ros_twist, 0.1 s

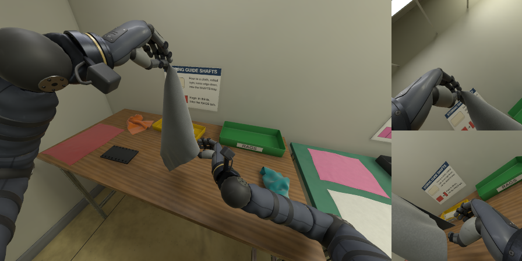R 524 -4 1054, 58 80 -18, 81 -58 0, 40, tips 15 19 124, 21 75 125, 4 74 125, -12 75 122, -28 77 109. L 508 78 1343, 75 -39 -54, -38 40 -83, 0, tips 15 -47 121, 21 -59 126, 3 -53 124, -13 -50 122, -28 -52 110. Base. Head 0 34. Camera 139 0 1386, 83 0 -56, 0 -100 0

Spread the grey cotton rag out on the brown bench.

right_twist: {linear: {x: 0.035, y: 0.045, z: 0.006}, angular: {x: -0.25, y: 0.17, z: 0.08}}
right_gripper: {position: 0.040}
right_thumb: {thumb_x: 0.000, thumb_y: 0.000, thumb_z: 0.000}
right_index: {index_x: 0.000, index_y: 0.000, index_z: 0.000}
right_middle: {middle_x: 0.000, middle_y: 0.000, middle_z: 0.000}
right_ring: {ring_x: 0.000, ring_y: 0.000, ring_z: 0.000}
right_little: {little_x: 0.000, little_y: 0.000, little_z: 0.000}
left_twist: {linear: {x: 0.000, y: 0.000, z: 0.000}, angular: {x: 0.00, y: 0.00, z: 0.00}}
left_gripper: {position: 0.000}
left_thumb: {thumb_x: 0.000, thumb_y: 0.000, thumb_z: 0.000}
left_index: {index_x: 0.000, index_y: 0.000, index_z: 0.000}
left_middle: {middle_x: 0.000, middle_y: 0.000, middle_z: 0.000}
left_ring: {ring_x: 0.000, ring_y: 0.000, ring_z: 0.000}
left_little: {little_x: 0.000, little_y: 0.000, little_z: 0.000}
cmd_vel: {linear: {x: 0.000, y: 0.000}, angular: {z: 0.00}}
head: {pan: 0.00, tilt: 0.00}
